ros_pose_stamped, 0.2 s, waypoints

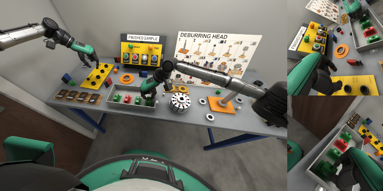R 419 34 42, -5 -12 -99, -11 99 -11, 5, tips 19 33 124, 15 61 125, 6 45 63, -10 43 56, -22 42 51. L 547 387 134, -1 0 -100, -36 93 1, 15, tips 15 -25 124, 15 -69 125, 6 -43 74, -10 -40 66, -21 -39 59. Base. Head 9 49. Camera 112 11 488, 58 10 -81, 15 -99 -1
right_pose: {position: {x: 0.4189, y: 0.0338, z: 0.0422}, orientation: {x: 0.051, y: -0.997, z: 0.056, w: 0.027}}
right_gripper: {position: 0.0050}
right_thumb: {thumb_x: 0.0194, thumb_y: 0.0328, thumb_z: 0.1236}
right_index: {index_x: 0.0155, index_y: 0.0610, index_z: 0.1248}
right_middle: {middle_x: 0.0065, middle_y: 0.0446, middle_z: 0.0625}
right_ring: {ring_x: -0.0100, ring_y: 0.0432, ring_z: 0.0560}
right_little: {little_x: -0.0218, little_y: 0.0417, little_z: 0.0506}
left_pose: {position: {x: 0.5468, y: 0.3869, z: 0.1340}, orientation: {x: 0.185, y: -0.983, z: -0.002, w: 0.005}}
left_gripper: {position: 0.0155}
left_thumb: {thumb_x: 0.0149, thumb_y: -0.0254, thumb_z: 0.1243}
left_index: {index_x: 0.0150, index_y: -0.0687, index_z: 0.1251}
left_middle: {middle_x: 0.0061, middle_y: -0.0431, middle_z: 0.0743}
left_ring: {ring_x: -0.0098, ring_y: -0.0401, ring_z: 0.0661}
left_little: {little_x: -0.0210, little_y: -0.0394, little_z: 0.0595}
base: {forward: 0.0000, left: 0.0000, turn_left: 0.000}
head: {pan: 0.149, tilt: 0.859}

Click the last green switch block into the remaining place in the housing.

right_pose: {position: {x: 0.4196, y: 0.0342, z: 0.0391}, orientation: {x: 0.051, y: -0.997, z: 0.055, w: 0.027}}
right_gripper: {position: 0.0000}
right_thumb: {thumb_x: 0.0193, thumb_y: 0.0577, thumb_z: 0.1137}
right_index: {index_x: 0.0205, index_y: 0.0350, index_z: 0.1128}
right_middle: {middle_x: 0.0064, middle_y: 0.0445, middle_z: 0.0633}
right_ring: {ring_x: -0.0101, ring_y: 0.0431, ring_z: 0.0557}
right_little: {little_x: -0.0213, little_y: 0.0413, little_z: 0.0510}
left_pose: {position: {x: 0.5470, y: 0.3873, z: 0.1339}, orientation: {x: 0.185, y: -0.983, z: -0.002, w: 0.005}}
left_gripper: {position: 0.0152}
left_thumb: {thumb_x: 0.0147, thumb_y: -0.0255, thumb_z: 0.1243}
left_index: {index_x: 0.0148, index_y: -0.0681, index_z: 0.1250}
left_middle: {middle_x: 0.0061, middle_y: -0.0433, middle_z: 0.0746}
left_ring: {ring_x: -0.0098, ring_y: -0.0401, ring_z: 0.0657}
left_little: {little_x: -0.0208, little_y: -0.0394, little_z: 0.0594}
base: {forward: 0.0002, left: 0.0000, turn_left: 0.000}
head: {pan: 0.148, tilt: 0.857}
